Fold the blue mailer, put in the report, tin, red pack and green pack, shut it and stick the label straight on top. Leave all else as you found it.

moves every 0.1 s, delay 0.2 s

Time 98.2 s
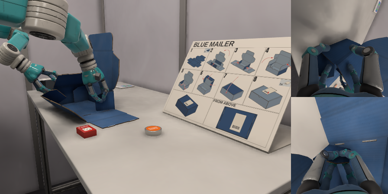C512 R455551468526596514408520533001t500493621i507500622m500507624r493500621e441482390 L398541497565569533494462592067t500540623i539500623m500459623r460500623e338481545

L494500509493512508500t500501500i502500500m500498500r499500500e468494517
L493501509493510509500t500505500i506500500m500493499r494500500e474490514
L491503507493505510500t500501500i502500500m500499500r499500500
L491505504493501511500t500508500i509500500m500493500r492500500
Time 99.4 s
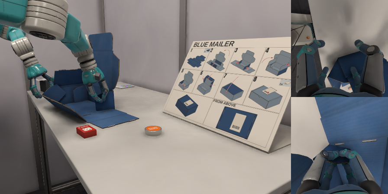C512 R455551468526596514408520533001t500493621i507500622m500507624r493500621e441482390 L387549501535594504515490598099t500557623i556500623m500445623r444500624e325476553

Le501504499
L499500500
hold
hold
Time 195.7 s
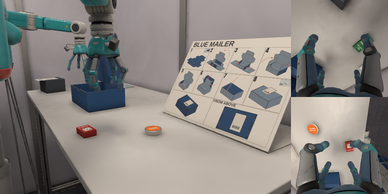C512 R472526401500600501405500532070t500458623i542500623m500542623r458500623e458458331 L409528572500600500449500586126t500572623i572500623m500428623r429500624e338462581

R499498496 L478498506500495500500 B500495475
R500499497 L479499506500495500500 B500494475
R500499498 L478499506500496500500 B500493474
R500499497 L477499507500496500500 B501492474
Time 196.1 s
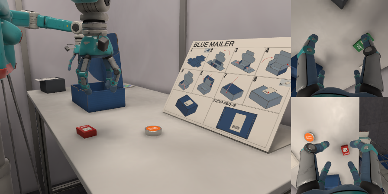C512 R468526391500600501408500540070t500458623i542500623m500542623r458500623e446457322 L410528572500600500449500586126t500572623i572500623m500428623r429500624e340459584

R499499497 L477499507500495500500 B501491474
R500499498 L477499507500495500500 B500490476
R501499499 L476499507499495500500 B500490475
R499498497 L476498507499495500500 B500489473
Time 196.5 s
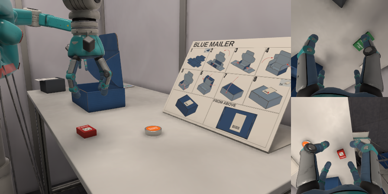C512 R465526383500600501411500546070t500458623i542500623m500542623r458500623e439457317 L411528572500600501450499587126t500572623i572500623m500428623r429500624e342456585

R499499496 L478498506500495500500 B501488473
R499499497 L478499506500495500500 B502487472
R500499498500501500500 L479499507500495500500 B502486474
R501499500 L477499508500495500500 B502486476
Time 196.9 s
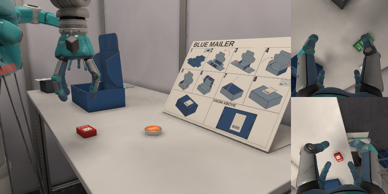C512 R460526375500600501415500553070t500458623i542500623m500542623r458500623e429456312 L410528571500600500450500587126t500572623i572500623m500428623r429500624e342452586

L475499507500496500500 B502485475
R499499498 L476499506500496500500 B503484475
L479499506500496500500 B504484474
R501499498500499500500 L481499507500495501500 B504483478
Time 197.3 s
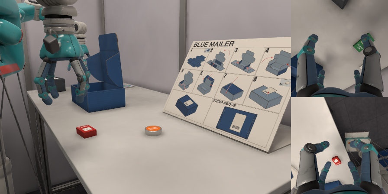C512 R456526369500600501419500559070t500458623i542500623m500542623r458500623e419456308 L409528572500600500449500586126t500572623i572500623m500428623r429500624e343447586

R503499501 L479499508500495501500 B503483481
R502498502 L476499508500495500500 B503482481
L477498506500496499500 B504481479
L482498505500497500500 B504481482
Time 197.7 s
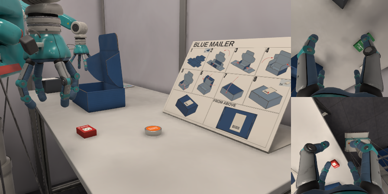C512 R452526362500600501423500564070t500458623i542500623m500542623r458500623e410456304 L410528572499600500449500586126t500572623i572500623m500428623r429500624e345442585

R502500500500499500500 L484499505500496501500 B503480486
R503499502 L481500506500496500500 B503480486
R499498500 L481499505500497499500 B503480483
L485498503500497500500 B503479486
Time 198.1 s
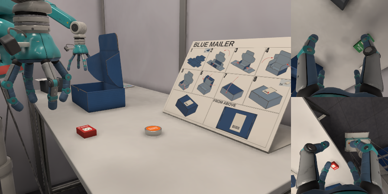C512 R448526357500600501426500567070t500458623i542500623m500542623r458500623e402457302 L409528572499600500448500586126t500572623i572500623m500428623r429500624e347435583

R500499500500499500500 L487499504500497500500 B503478487
R502499501 L488499504500497500500 B503478489
R502498501 L487499504500498500500 B502478491
R501498501 L487498503500498500500e491497497 B502477492
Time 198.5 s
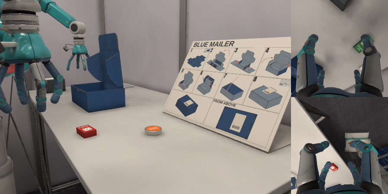C512 R445526354500600501428500570070t500458623i542500623m500542623r458500623e398457301 L408528572500600500448500586126t500572623i572500623m500428623r429500624e349432582

R499498501500499500500 L489498502500498500500 B502477491
L494499502 B502477493
R501500501 L494500502500499500500 B503476495
R501499501 L493499501500499500500 B503476497
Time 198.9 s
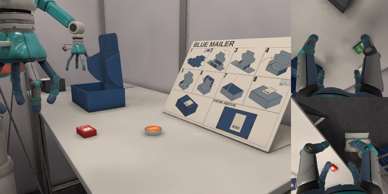C512 R444526352500600501429500571070t500458623i542500623m500542623r458500623e395457300 L406528573500600500448500585126t500572623i572500623m500428623r429500624e349430580

R502498502500499500500 L493498501500498500500 B502476502
R503498503 L492498502
R503499503500499500500 L494499502500499500500
L497499501
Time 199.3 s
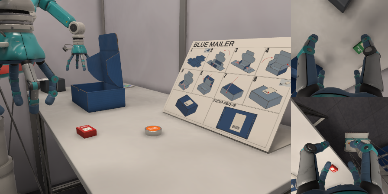C512 R443526352500600501430499571070t500458623i542500623m500542623r458500623e395458300 L407528572500600500447500585126t500572623i572500623m500428623r429500624e350429580

hold
hold
L499499500
L500499500
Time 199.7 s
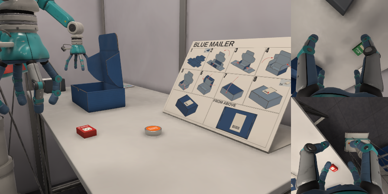C512 R445526353500600501429499571070t500458623i542500623m500542623r458500623e396458301 L405528573500600500446500584126t500572623i572500623m500428623r429500624e348428579

R499499499 L501499500
L501499500
hold
L509500505500499500500 B500500500
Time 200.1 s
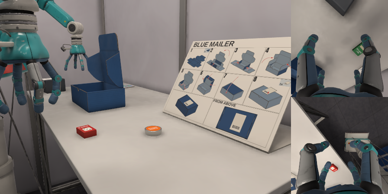C512 R445526353500600500429499570070t500458623i542500623m500542623r458500623e396458301 L405528573500600500446500584126t500572623i572500623m500428623r429500624e348429579

L527503515500498500500
L538505521500498500500
L542506522500498500500
L543506522500498500500r499500500
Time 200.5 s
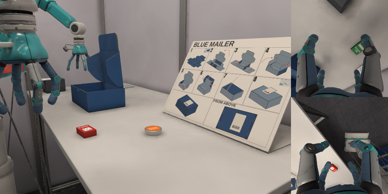C512 R444526353500600501429499570070t500458623i542500623m500542623r458500623e396458301 L409528576500600500445500584126t500572623i572500623m500428623r429500624e351431581

L543505522500497499500
L543505523500497499500
L543505524500497500500
L544506524501497500500
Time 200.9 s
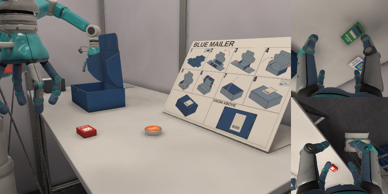C512 R444526353500600501429499570070t500458623i542500623m500542623r458500623e396458301 L428531586500600500442500582126t500572623i572500623m500428623r428500623e365442587

L543508524501497499500
L539511522i501500500m500499500
L535514521500498500500
L532520520e538527488
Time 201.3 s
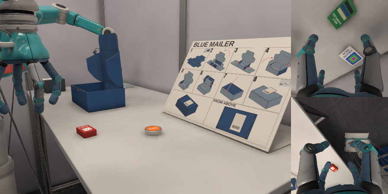C512 R445526353500600501429499570070t500458623i542500623m500542623r458500623e396458301 L448535596500600500439500579126t500572623i572500623m500428623r428500623e381454588

L530528519501499499500e539529485
L522525514
L510513507
hold
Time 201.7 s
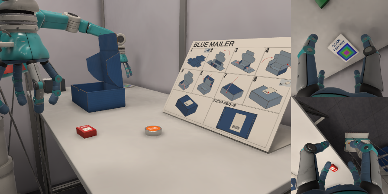C512 R445526353500600501429499570070t500458623i542500623m500542623r458500623e396458301 L464546605500600499437500578126t500572623i573500623m500427623r428500623e400469581

hold
hold
hold
hold
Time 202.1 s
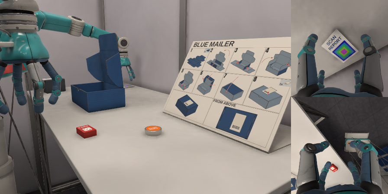C512 R445526353500600501429499570070t500458623i542500623m500542623r458500623e396458301 L465548606500600500437500578126t500572623i573500623m500427623r428500623e401470581

L499499501
hold
L499499500
hold
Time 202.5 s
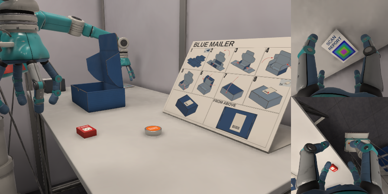C512 R445526353500600501429499570070t500458623i542500623m500542623r458500623e396458301 L465548606500600500437500578126t500572623i573500623m500427623r428500623e401470581

hold
L499508501500499500500
L498519502
L498525503500499500500
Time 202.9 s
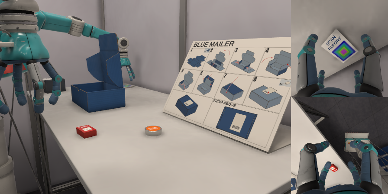C512 R445526353500600501429499570070t500458623i542500623m500542623r458500623e396458301 L465548606500600500437500578126t500572623i573500623m500427623r428500623e401470581

L499524502
L499518501
L499510500
L499504500
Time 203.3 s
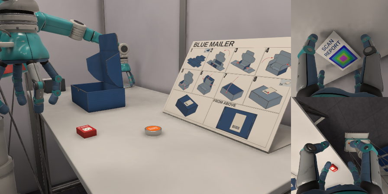C512 R445526353500600501429499570070t500458623i542500623m500542623r458500623e396458301 L465558607500600500436500577126t500572623i573500623m500427623r428500623e403476579

hold
Lm500501500
Lt500496500i495500501m500504500r504500500
Lt500488500i487500501m500512500r512500500
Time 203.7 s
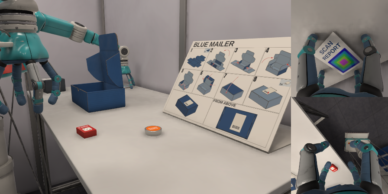C512 R444526353500600501429499570070t500458623i542500623m500542623r458500623e396458301 L465560607500600500436500577126t500572623i573500623m500427623r428500623e404478578

Lt500488500i487500500m500512500
Lt500489500i487500500m500511499r511500499
Lt500492500i487500500m500511499r511500499
Lt500493500i486500501m500512500r512500500
